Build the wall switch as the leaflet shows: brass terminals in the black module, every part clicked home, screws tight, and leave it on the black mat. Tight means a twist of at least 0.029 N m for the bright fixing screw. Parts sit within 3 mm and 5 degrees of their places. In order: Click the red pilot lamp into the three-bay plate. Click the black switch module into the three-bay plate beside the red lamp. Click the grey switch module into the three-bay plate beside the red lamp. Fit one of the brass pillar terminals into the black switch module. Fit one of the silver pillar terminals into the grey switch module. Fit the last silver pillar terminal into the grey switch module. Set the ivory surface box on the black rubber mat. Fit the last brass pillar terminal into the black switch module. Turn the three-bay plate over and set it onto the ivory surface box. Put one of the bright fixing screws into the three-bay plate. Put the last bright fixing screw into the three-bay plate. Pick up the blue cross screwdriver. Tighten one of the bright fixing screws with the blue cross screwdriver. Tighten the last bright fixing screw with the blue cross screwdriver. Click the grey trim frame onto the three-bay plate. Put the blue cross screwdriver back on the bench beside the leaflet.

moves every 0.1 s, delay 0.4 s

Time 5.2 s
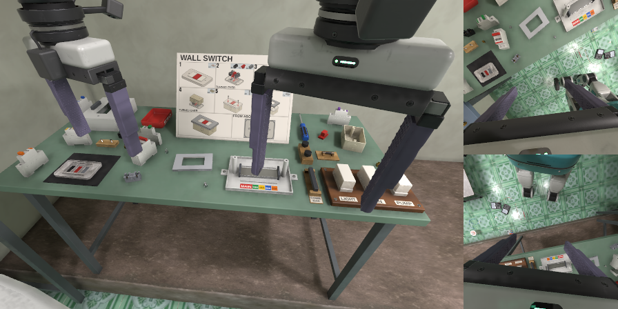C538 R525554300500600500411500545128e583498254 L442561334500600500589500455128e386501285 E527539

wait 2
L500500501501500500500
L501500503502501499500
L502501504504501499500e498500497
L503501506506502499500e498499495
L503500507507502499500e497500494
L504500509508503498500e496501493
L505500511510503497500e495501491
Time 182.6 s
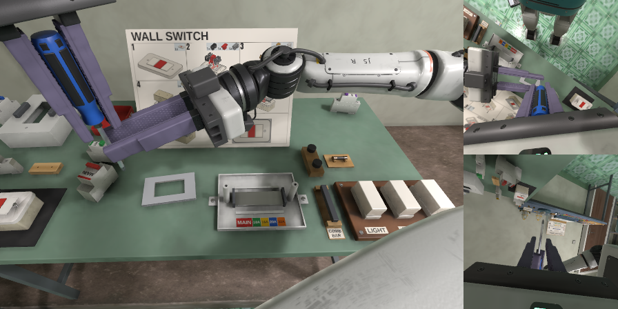C548 R458554302411518459542500409026e593540320 L458547302500600500429500429025e406492249 E475548

R551517514512499474500 L442516504500467500500
R554525513515499467500 L441516504500466500500
R557528514517499464500 L440516503500466501500
R559528515517498464500 L440516503499466501500e486507484
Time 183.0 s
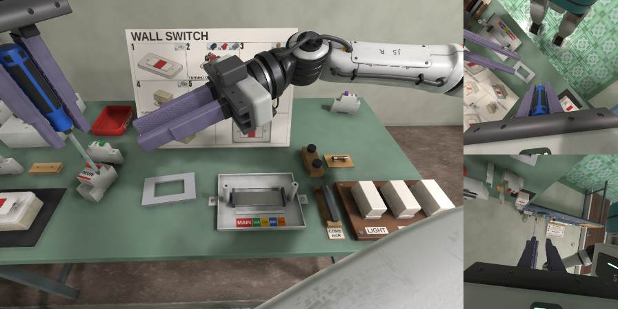C548 R473554307413530460542500409026e603535313 L440552303501600500458500409025e397495242 E475548

R560526515516495467500 L441516504499466501500
R561523515516493470500 L442516505500467501500
R561522515515490473500 L447521504500467501500
R559521514514488476500 L455525502500467501500
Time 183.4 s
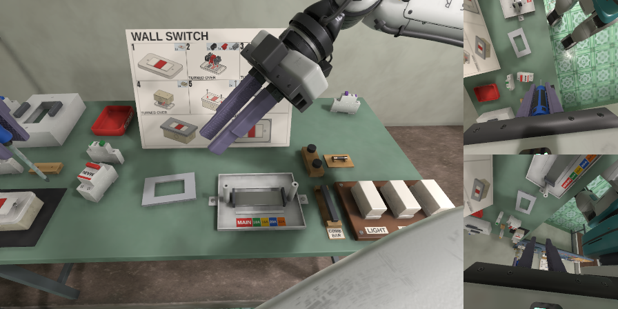C548 R497565313441575472544501410026e608525309 L414559305501600500509500400025e388500235 E475548

R555519513513487480500 L472528502500472501500
R549516512512487483500 L490528501501480500500
R540513510510489487500 L499517500501489501500
R530509508508492490500e508500492 L500505500
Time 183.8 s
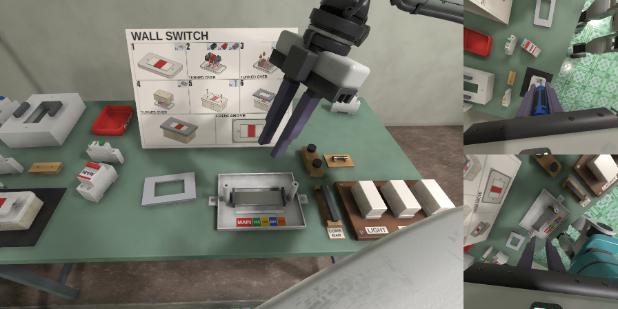C548 R526576320481597488558501418026e609523307 L389570306500600499561499421025e384505232 E475548

R516505505e504500496 L501499501500500500500
R505501502501498498500e501499499
Re500499500 L500500500
hold
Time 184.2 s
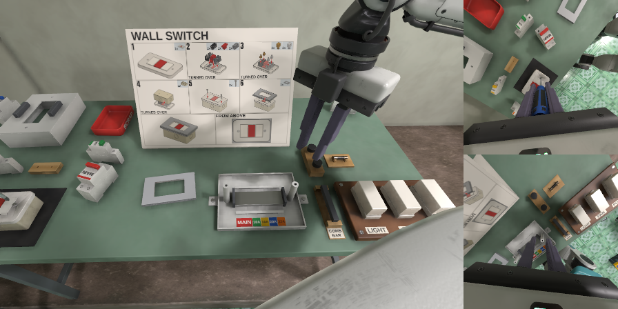C548 R542581324499600500569501427026e613525303 L388576306500600500572500430025e382507231 E475548

hold
hold
hold
hold
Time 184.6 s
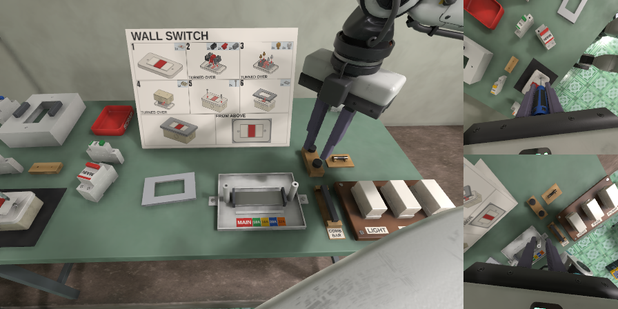C548 R542581324500600500569500428026e613525303 L388576306500600500572500430025e382507231 E475548

hold
L500503500500490500500
L501506500500479500500
L501507500500476500500
L500506500500478500500
L500506500500486500500
L501506500
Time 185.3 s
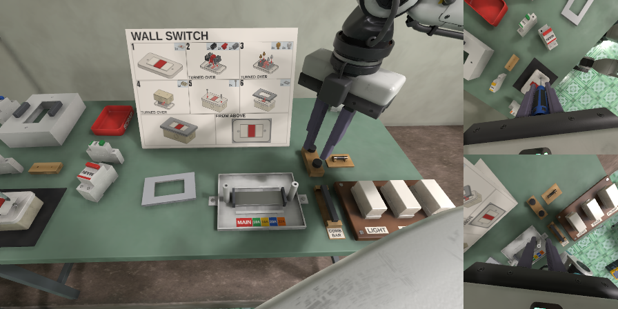C548 R542581324500600500569500428026e613525303 L388578306500600500581500442025e382507231 E475548

L500506500
L500508500
L500509500
hold
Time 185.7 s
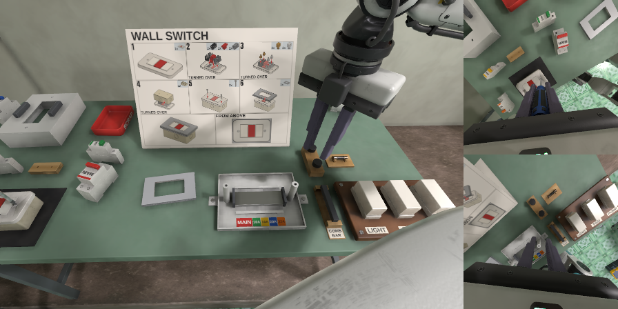C548 R542581325500600500569500428026e613525303 L388580307499600500592501461025e382508232 E475548

hold
L499506499500523499500e498502498
L499504498500546499500
L499504498500554500500
L499503499500555500500
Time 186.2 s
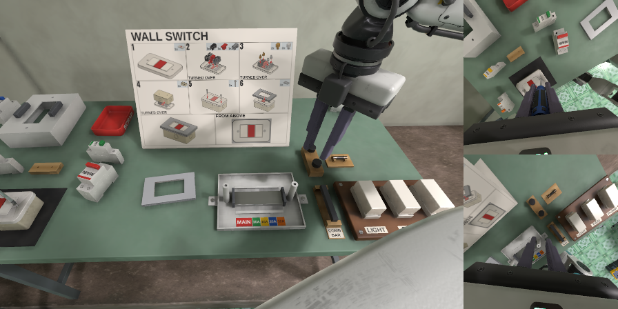C548 R542581325500600500569500428026e613525303 L388580307499600500590501457025e382508232 E475548

R500500500 L499503499500556500500
L499503500500556500500
L499503500500555501500e499504500
L499504500501555501500
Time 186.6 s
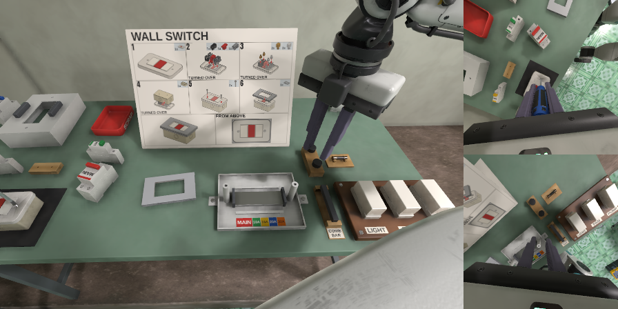C548 R542581325500600500569500428026e613525303 L388580306500600500542500409025e381510231 E475548

L499504500501556500500
L499504501500556500500
L499504501500555500500
L499504501501555500500e498504499
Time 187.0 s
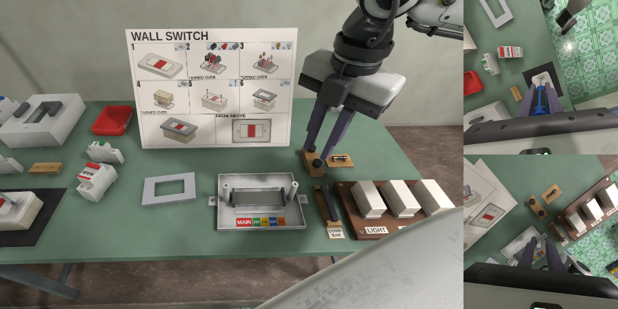C548 R542581324500600500569500428026e613525303 L388580306500600500453500412025e380512231 E475548

L499504501501556500500e498503498
L500504501501556500500e498504499
L500504501501556499500
L500503501501556499500
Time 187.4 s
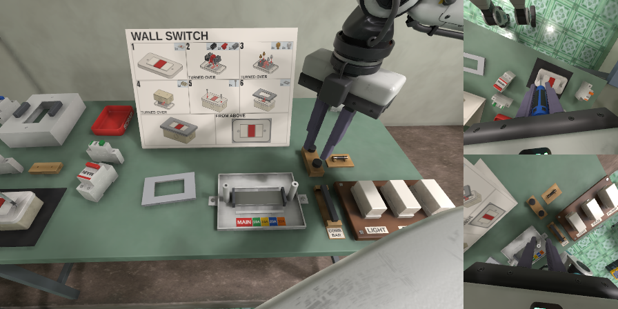C548 R542581324500600500569500428026e613525303 L388580306500600499406499465025e380514232 E475548

L500503501501555499500
L500503501501555499500
L501503501501556499500
L501503501501556499500e499502499
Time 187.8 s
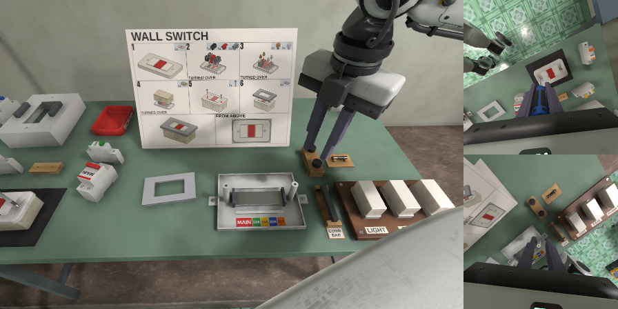C548 R542581324500600500569500428026e613525303 L388580306499600499416500554025e379516232 E475548

L501503501501556499500
L501503500500556499500
L501504500500555499500
L501504500500555499500
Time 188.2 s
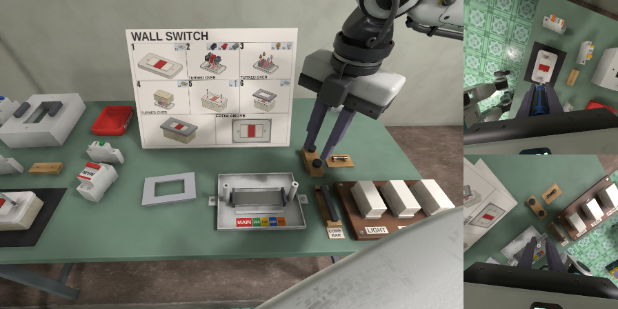C548 R542581324500600500569500428026e613525303 L388580306499600500472500596025e379518232 E475548

L501503500500556499500
L501503500500556499500e499503499
L501503500500556499500
L501503499500552499500
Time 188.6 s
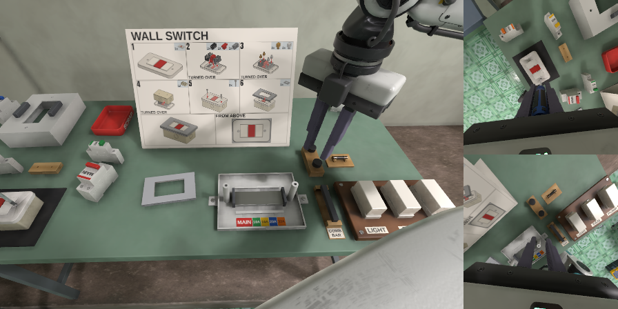C548 R542581324500600500569500428026e613525303 L388580306499600500551500586025e378519232 E475548

L501503499499533499500
hold
hold
hold
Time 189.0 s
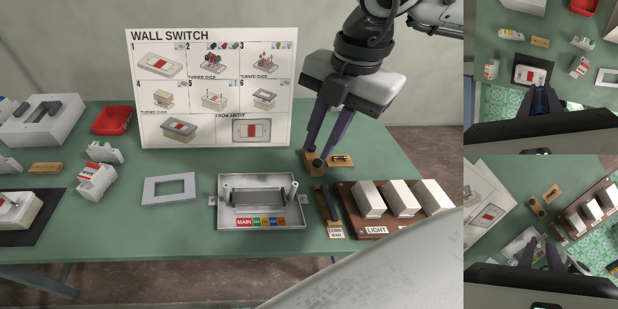C548 R542581324500600500569500428026e613525303 L388580306499600501597500523025e378521232 E475548

L501499499
L501496499499497499500
L500495500500478500500
L500497500500458500500e501493499
L500499500500449500500
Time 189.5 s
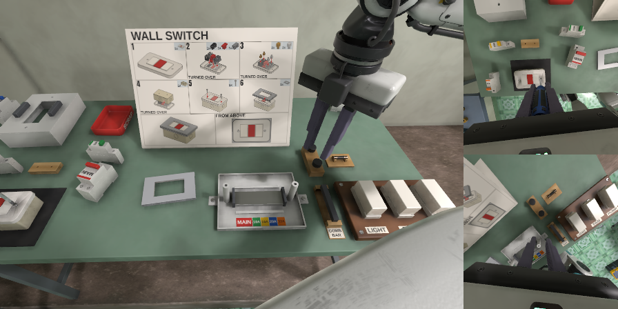C548 R542581324500600500569500428026e613525303 L388580306499600500599501513025e378521232 E475548

L500500500500447500500
L500500500500446500500
L500500500500446500500
L500500500500446500500
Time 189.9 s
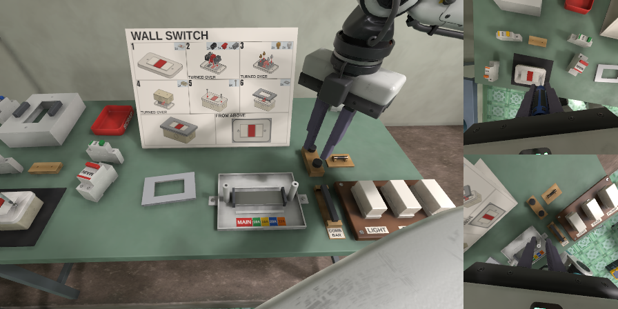C548 R542581324500600500569500428026e613525303 L388579306500600500585500553025e379519232 E475548

L500500500500447500500e501495499
L500500500500447500500
L500500500500446500500
L500500500500446500500
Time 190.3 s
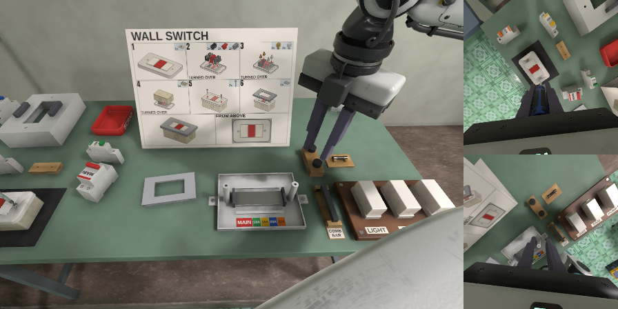C548 R542581324500600500569500428026e613525303 L388579306500600500520500598025e379518232 E475548

L500500500500446500500e501495499
L500500500500446500500
L500500500500447500500
L500500500500447500500
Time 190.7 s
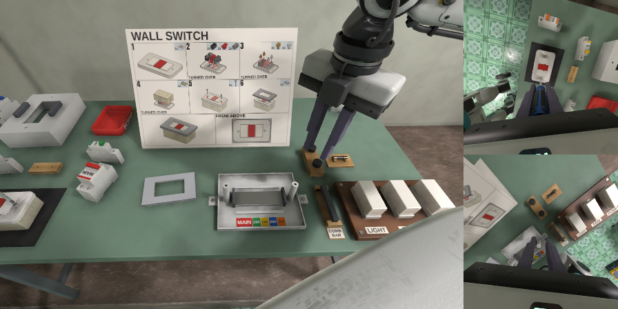C548 R542581324500600500569500428026e613525303 L388579306500600500443500582025e379517232 E475548

L500499500500446500500e502493499
L500499500500446500500
L500499501500447500500
L500500500500447500500
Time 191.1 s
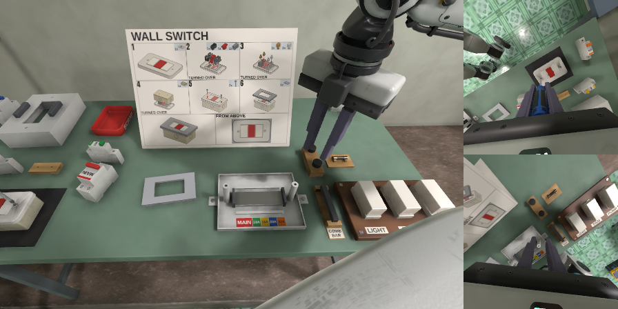C548 R542581324500600500569500428026e613525303 L388579306500600500401500515025e380515231 E475548

L500501500500446500500
L500500500500446500500e502493499
L500499500500446500500
L500500500500447500500
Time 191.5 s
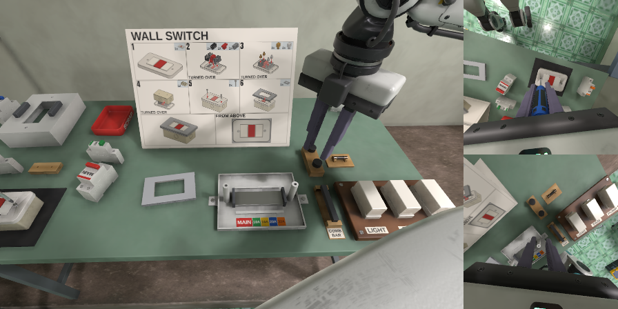C548 R542581324500600500569500428026e613525303 L388579306500600500421500439025e380513231 E475548

L500501499499447500500
L500500500500446500500
L500499500500446500500e503492500
L500499500500446499500
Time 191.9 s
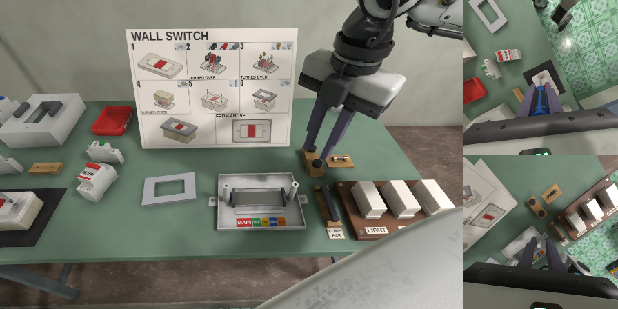C548 R542581324500600500569500428026e613525303 L388579306500600500491500400025e381511231 E475548

L500500500500450500500
L500504500500469500500
L500506500
L500505499
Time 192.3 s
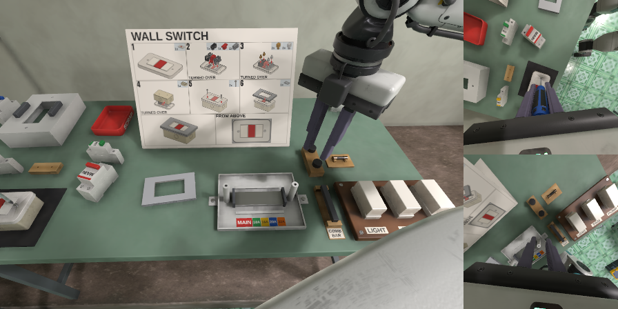C548 R542581324500600500569500428026e613525303 L388579306500600500566500425025e382508231 E475548

hold
hold
L500503500499523499500
L500503500499546500500
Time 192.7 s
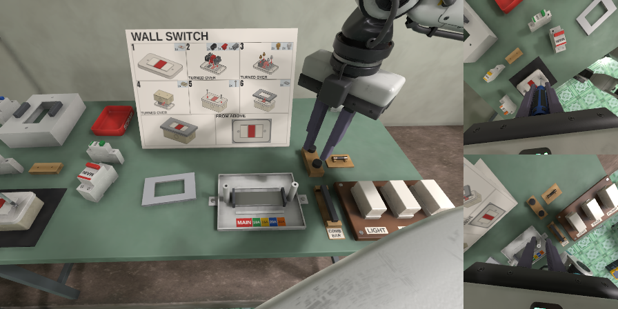C548 R542581324500600500569500428026e613525303 L388580306500600501589500454025e382508231 E475548

L500503500500554500500e498505500
L500503499500555500500
L500503500500555500500
L499503500500555500500
